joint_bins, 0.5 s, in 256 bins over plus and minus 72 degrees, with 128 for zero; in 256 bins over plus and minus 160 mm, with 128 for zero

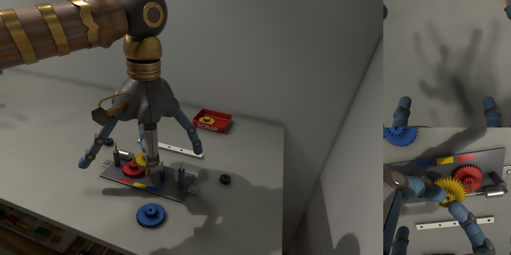R joints 66 13 -33 89 7 -100 -70, 500 -586 62, 0 0 -100, 80 60 0, 11, tips 0 -15 163, 128 0 172, 1 16 163, -116 0 177. L joints 79 12 -84 98 59 -98 30, 516 76 134, -13 -71 -69, -94 -12 31, 195, tips 0 110 179, 110 0 179, 0 -110 179, -110 0 179. Torso joints 524. Base. Camera 142 -796 374, 82 26 -50, 34 -94 6

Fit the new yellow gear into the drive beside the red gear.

127 127 128 122 128 134 128 0 128 128 128 128 128 128 128 128 128 128 128 128 128 128 128 128 128 128 128 255 128 128 128 128 128 128 128 128 128 128 128 128 128 128 128 128
